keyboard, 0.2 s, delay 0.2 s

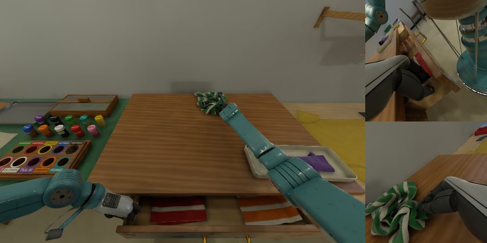R 210 448 606, -38 57 73, 91 12 38, 0, tips 14 44 125, 21 51 126, 3 47 126. L -185 538 123, 1 100 0, -100 1 0, 4, tips 16 -38 124, 22 -57 125, 4 -58 124. Base. Head 0 42. Camera 1308, 0 67 74, 100 0 0

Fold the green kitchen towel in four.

R> d1 r23 s6 k1 q4 l4 L> x4
